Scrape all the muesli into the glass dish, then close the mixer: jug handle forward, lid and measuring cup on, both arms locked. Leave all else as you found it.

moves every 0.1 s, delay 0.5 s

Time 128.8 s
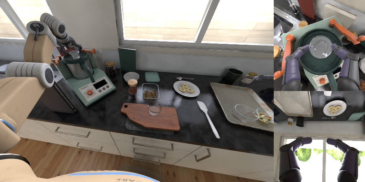C544 R629555322520558579403500524036t500473630i500526630e640525221 L390560412471574561590499545060t500543646i500466646e410545316 E514543

L500505498t500497500i500505500
L500503498t500501500i500499500
L500503498t500503500i500497500
Lt500504500i500495500
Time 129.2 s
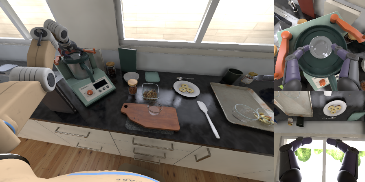C544 R629555322520558579403500524036t500473630i500526630e640525221 L390566412471574561590499545060t500543646i500466646e410549315 E514543

Lt500504500
L500503498499500500500t500504500i500495501
Lt500504500i500494501
Lt500505500i500493501
Li500492501
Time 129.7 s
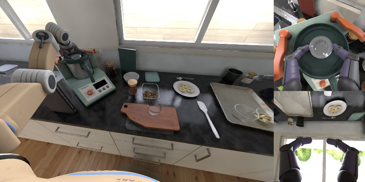C544 R629555322520558579403500524036t500473630i500526630e640525221 L390567412471573562590499544062t500545646i500465646e409551315 E514543

Lt500506500i500491501
Li500491501
L499503498t500506500i500490501
Li500490501
Lt500505500i500489501
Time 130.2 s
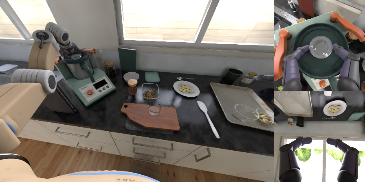C544 R629555322520558579403500524036t500473630i500526630e640525221 L390567412471573562590499544064t500546646i500465646e409551315 E514543

Lt500505500
L499502498i500489500
L498495498
L498486498t500503500i500490500
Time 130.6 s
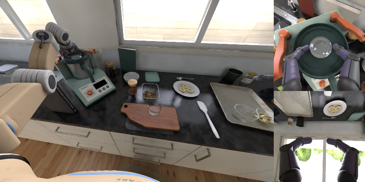C544 R629555322520558579403500524036t500473630i500526630e640525221 L390567413471573562590498544067t500547646i500464646e409551316 E514543

L499476498t500497500i500495500
L500473497t500492500i500501500
L500476497i500503500
L500482497i500504500
L500490498
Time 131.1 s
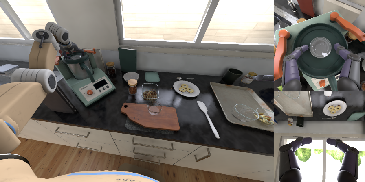C544 R629555322520558579403500524036t500473630i500526630e640525221 L390567412471574561590499544078t500552646i500457647e409550316 E514543

L500496498t500499500
hold
hold
hold
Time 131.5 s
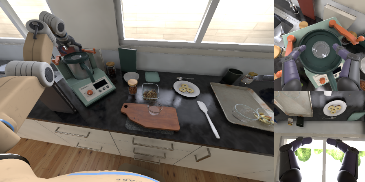C544 R629555322520558579403500524036t500473630i500526630e640525221 L390558412471574561590499544077t500547646i500453646e411543316 E514543

Rt500495506i500506506
Rt500481514i500520514
Rt500466516i500537516
Rt500461509i500540509
hold
Rt500485498i500513499
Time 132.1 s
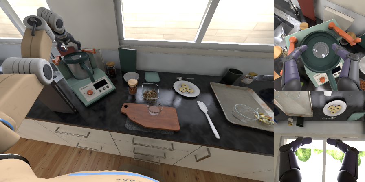C544 R629555322520558579403500524036t500473630i500526630e640525221 L390555412471574561590499544071t500544646i500456647e411542316 E514543

Rt500494499i500504500
hold
R500498501t500505500i500493500 L501499497501500500500t500506500i500494500
R500495511502501497500t500513500i500488500 L506497492503501501500t500518500i500482500
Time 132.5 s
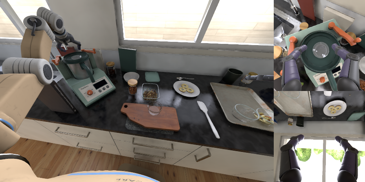C544 R629555322520558579403500524104t500440647i500561647e640525221 L390555412471574561590499544071t500544646i500456647e411542316 E514543

R500492524503502495500t500512500i500488500 L511495485507503503500t500516500i500482500
R502488536505503493500t500510500i500489500 L515494478510504504500t500513500i500487500
R506484542509504492500t500507500i500489500 L518493472513505505500t500506500
R516480536516507494500t500505500i500489500 L521491468515505506500
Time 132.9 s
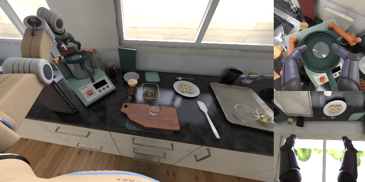C544 R629555322520558579403500524126t500425646i500574647e640525221 L390555412471574561590499544071t500544646i500456647e411542316 E514543

R527477524522510498500t500505500i500489500 L523490465516505507500
R530478504527515502500t500506500i500490500 L524490464516505507500t500499500e512539485
R524481487529518506500t500507500i500495500 L524490466515505506500e511533485
R512484481532521511500t500508500i500496500 L521491469514505505500e506529483
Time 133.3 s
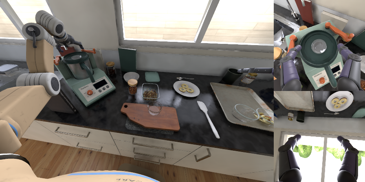C544 R630551334527552581404506528102t500440646i500559647e638522229 L395553406470565570591498540108t500562646i500438647e411555315 E514543

R502485484533522516500t500499500 L516492475511505505500e500523483
R495488493532520520500t500503500i500487499 L511495482508503504500e496515487
R492488501532518523500t500502500i500499500 L508497488506502502500
R494489505531517526500t500505500i500502500 L504498493
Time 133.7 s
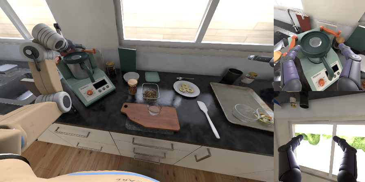C544 R640542342542525587410496544082t500447646i500546647e638526232 L404549392471543586594498533110t500564646i500437647e415575309 E514543

R497490505529515529500 L501498497501501500500
R501490503528512531500t500502500
R503489503527510532500
R505489504527508534500
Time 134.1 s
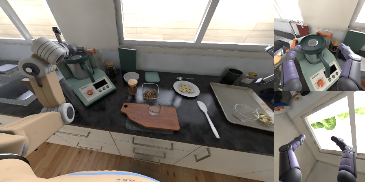C544 R643536338564501577433452556071t500451646i500539646e638532235 L411546384473527592596500528110t500564646i500437647e417586303 E514543

R507491504526506534500
R510492504525504535500
R512494503523504534500
R514498501522505536500
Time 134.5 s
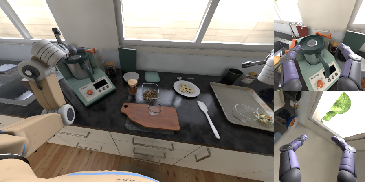C544 R643533340577503563473412538071t500455646i500543647e632547249 L412546382474526593596500527110t500563646i500437647e417587301 E514543

R514501499520506536500
R513506496517508537500
R511510493514509537500
R508512492511509536500
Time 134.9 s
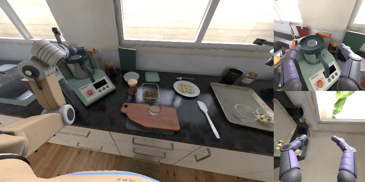C544 R647530343576522561525403503071t500455646i500543647e625556257 L412546382474526593596500527110t500563646i500437647e418587301 E514543

R504512492508508533500
R501511492505507530500
R500510492504506526500
R499508493503504521500
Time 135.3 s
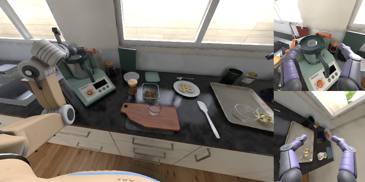C544 R652533343564544563570433475071t500455646i500543647e616561264 L412546382474526593596500527110t500564646i500437647e418587301 E514543

R499506495502503517500
R499505496502502512500
R499503497501502508500
R499500498500501504500
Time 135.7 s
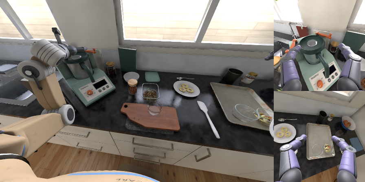C544 R653539340544564563589476462071t500455646i500543647e609559271 L412546382474526593596500527110t500564646i500437647e418587301 E514543

R500498498
hold
R500499498
hold
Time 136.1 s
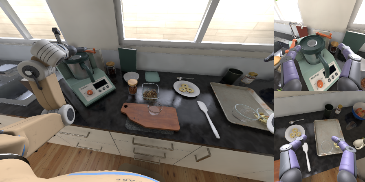C544 R653543339532570564591498458071t500455646i500543647e607557272 L412546382474526593596500527110t500563646i500437647e418587301 E514543

hold
L499498498
L498497499
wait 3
B499501503
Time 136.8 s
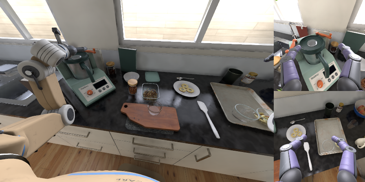C544 R653543339530571564590500457071t500455646i500543647e607556273 L412546382474526593596500527110t500563646i500437647e418587301 E514543

B498503512
B495506525
B492510539
L497499497 B489513552
B487515561
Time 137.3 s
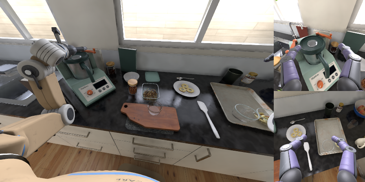C544 R653543339530571564590500457071t500455646i500543647e607556273 L412545383474526593596500527110t500563646i500437647e418587301 E514543

B485517569
B484518574
B483518576
B483518576
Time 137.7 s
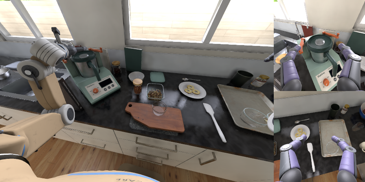C544 R653543339530571564590500457071t500455646i500543647e606556272 L411545383474526593596500527110t500564646i500437647e417587301 E514543

B484518574
B485517570
B487515561
B489512549
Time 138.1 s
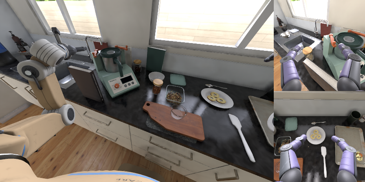C544 R653543338530571564590500457071t500455646i500543647e607556272 L412546382474526593596500527110t500563646i500437647e418587301 E514543

B492509538
B495506525
B498503511
B501501508
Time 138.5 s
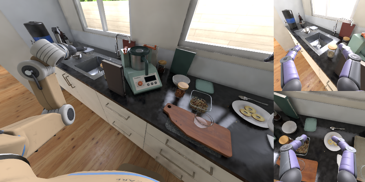C544 R653543339530571564590500457071t500455646i500543647e607556272 L412546382475526593596500526110t500563646i500437647e418587301 E514543

B505500518
B508500531
B511500543
B514501554
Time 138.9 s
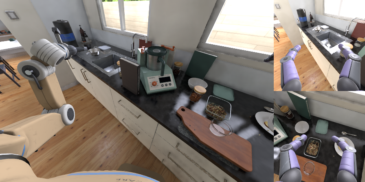C544 R653543339531571564590500457071t500455646i500543647e608556273 L412546383475526593596500526110t500563646i500437647e418587301 E514543

B516501563
B518502571
B519502575
B520502579
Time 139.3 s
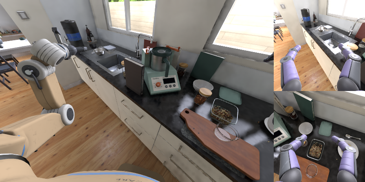C544 R653543339530571564590500457071t500455646i500543647e606556275 L412545383474526593596500527110t500563646i500437647e416587301 E514543

B519502579
B518502574
B518501571
B516501562
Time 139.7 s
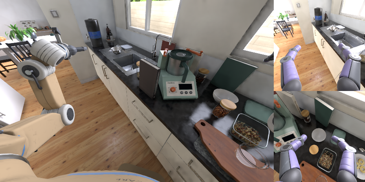C544 R653543339530571564590500457071t500455646i500543647e606556276 L412546383474526593596500527110t500563646i500437647e416587300 E514543

B513501553
B510501541
B507501529
B504500515
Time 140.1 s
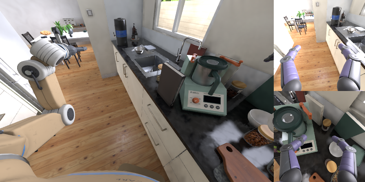C544 R653543339530571564590500457071t500455646i500543647e607556272 L412545382474526593596500526110t500563646i500437647e418587301 E514543

hold
hold
hold
hold
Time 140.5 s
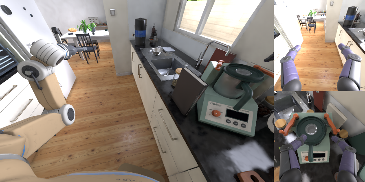C544 R653543338531571563590500457071t500455646i500543647e606556274 L412546382475526593596500526110t500563646i500437647e417587300 E514543

hold
E490498
E466495
E431491
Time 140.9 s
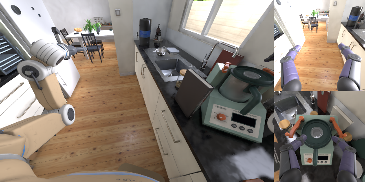C544 R653543338531571564590500457071t500455646i500543647e607556272 L412546382475526593596500526110t500563646i500437647e418587301 E514543

E399487
E378485
E373484
E387486
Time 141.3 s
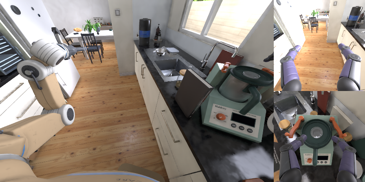C544 R652543340530571564591500458071t500455646i500543647e607556273 L411546382474526593596500527110t500563646i500437647e417587301 E514543

E415489
hold
hold
hold
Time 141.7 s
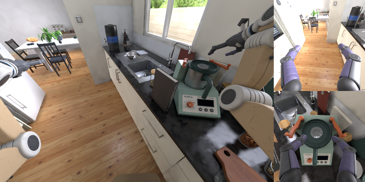C541 R604544385506571570600500492071t500455646i500543647e584557307 L363547340443526578581500559110t500563646i500437647e397588266 E494540

hold
hold
hold
hold
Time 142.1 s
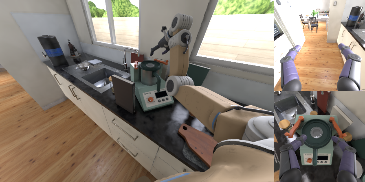C538 R533545412477571567595500532071t500455646i500543647e546558333 L330548276417526549551500586110t500563646i500437647e391589221 E470537

R508500505499503503500
R515501512498506506500
R523503519497510510500
R529504524496513512500
R534505529495515515500
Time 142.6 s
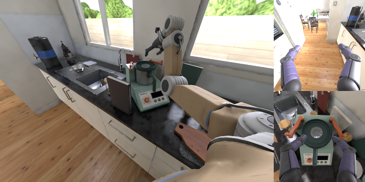C538 R528545413476571566594500535071t500455646i500543647e543558334 L328548271415526547548500588110t500563646i500437647e391589218 E469537

R537506531494516516500
R534510530495515515500
R527515526496513512500
R515523518498508507500
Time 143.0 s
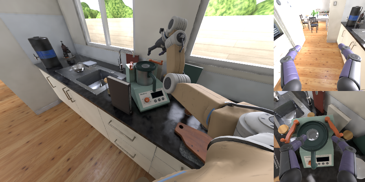C538 R535547420475571566596511525071t500455646i500543647e546556335 L328548271415526547548500588110t500563646i500437647e391589218 E469537

R503527509500504503500
R493526501
R486519495
R481510489
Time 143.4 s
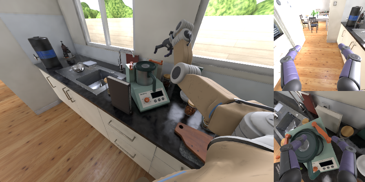C538 R548551433473571565594533503071t500455646i500543647e553546337 L328548271415526547548500588110t500563646i500437647e391589218 E469537

R479502485
R480499485
R482499487
R486499489i500499500
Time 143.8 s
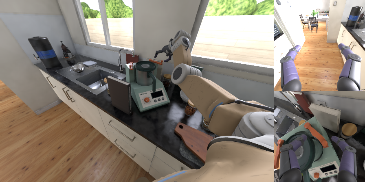C538 R549562437473571565593537497071t500455646i500543647e555548337 L328548271415526547548500588110t500563646i500437647e391589218 E469537

R489499491
R491498493
R493497493
R502491495
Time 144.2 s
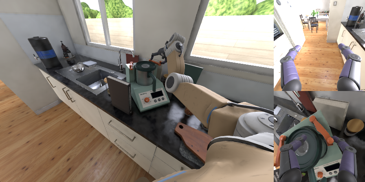C538 R541564432474570566593537497072t500455646i500544647e549557336 L328548271415526547548500588110t500563646i500437647e391589218 E469537

R510482497
R509470497
R501463494501498498500
R487470491503493493500
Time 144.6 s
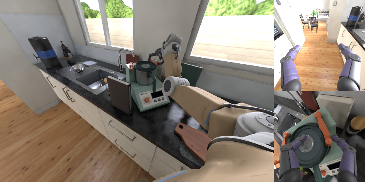C538 R536564429474571566593537497072t500455646i500544647e546560334 L328548271415526547548500588110t500563646i500437647e391589218 E469537

R473483488504488489500
R464493486505484486500
R462497486507482484500
R461500485507481483500
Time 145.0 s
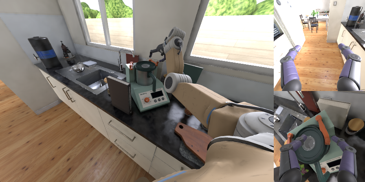C538 R538555428474571566593537497072t500455646i500544647e547556335 L328548271415526547548500588110t500563646i500437647e391589218 E469537

R461500485507481483500
R462499485507481483500
R462499485506482484500
R461499485506482484500
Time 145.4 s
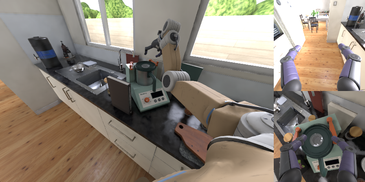C538 R526549423474571566597520517072t500455646i500544647e544553335 L328548271415526547548500588110t500563646i500437647e391589218 E469537

R462500486507482484500
R465503487506482485500
R470508490505485487500
R482518496503491492500
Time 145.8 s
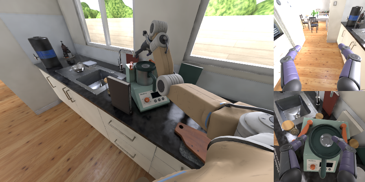C538 R509549418475571566590492543072t500455646i500544647e538556333 L328548271415526547548500588110t500563646i500437647e391589218 E469537

R492528502502495497500
R503528505
R512522506500500500500
R521512505
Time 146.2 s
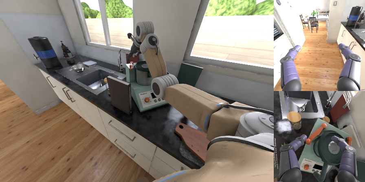C538 R494551413474571566572468562072t500455646i500544647e532556331 L328548271415526547548500588110t500563646i500437647e391589218 E469537

R526504504
R526499503
R523499503
R518499503t500501500
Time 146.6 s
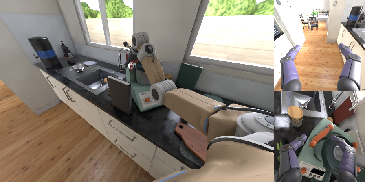C538 R491561414474571566565463566072t500455646i500544647e532562329 L328548271415526547548500588110t500563646i500437647e391589218 E469537

R514499502
R512498501
R511497500
R503491496
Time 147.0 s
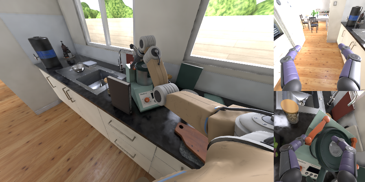C538 R500564416474571566566463566072t500455646i500544647e535566329 L328548271415526547548500588110t500563646i500437647e391589219 E469537

R496482491
R496469491
R500459493t500494500i500506500
R504453491t500481500i500518500
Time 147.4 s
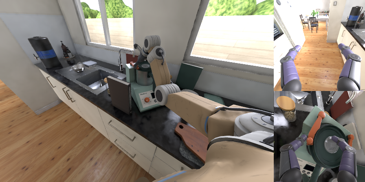C538 R506564417474571566566463566071t500456646i500544647e537567330 L328548271415526547548500588110t500563646i500437647e391589218 E469537

R506450487t500483500i500519500
R507452486t500487499
R506455486
R505466489
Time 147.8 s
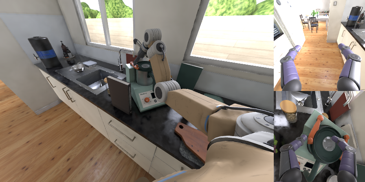C538 R505555415474571566566463566071t500456646i500544647e536563331 L328548271415526547548500588110t500563646i500437647e391589218 E469537

R503477492t500499500
R502488495t500501500
Rt500501500
hold
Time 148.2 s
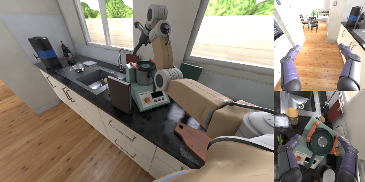C538 R507537410474571566566463566107t500438646i500561647e535549333 L328548271415526547548500588110t500563646i500437647e391589218 E469537

hold
hold
hold
R500498499
